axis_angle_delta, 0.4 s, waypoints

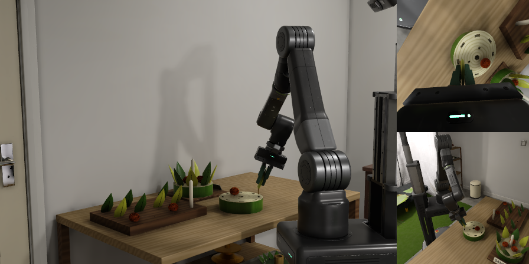R 153 -443 104, 36 -5 -93, 92 -11 37, 9. Base. Camera 536 1431 533, -8 -99 -13, -100 8 -1

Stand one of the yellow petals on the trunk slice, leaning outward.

position: -0.2 0.0 -0.6; rotation: -0.73 -0.30 -0.61 0.3; gripper: 0.7
base: 0.0 0.0 0.0
